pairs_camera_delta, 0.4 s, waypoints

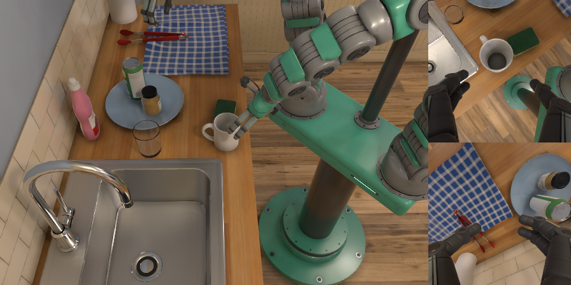R -176 -409 1234, -1 65 76, -47 67 -57, 60, tips 0 -39 137, 12 38 139, -12 38 139. L 94 -64 1062, -32 38 87, 62 -61 49, 106, tips 0 62 145, 12 -61 147, -12 -61 147. Camera 1847, 0 -62 -78

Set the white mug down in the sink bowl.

R: position x=+0 y=+0 z=+0 thumb thumb_x=+0 thumb_y=-1 thumb_z=+0 index index_x=+0 index_y=+0 index_z=+0 middle middle_x=+0 middle_y=+0 middle_z=+0 | L: position x=-30 y=-7 z=+18 rotation rx=+0.0 ry=+0.1 rz=+0.0 grip=-15 thumb thumb_x=+0 thumb_y=-7 thumb_z=+0 index index_x=+0 index_y=+8 index_z=+0 middle middle_x=+0 middle_y=+8 middle_z=+0
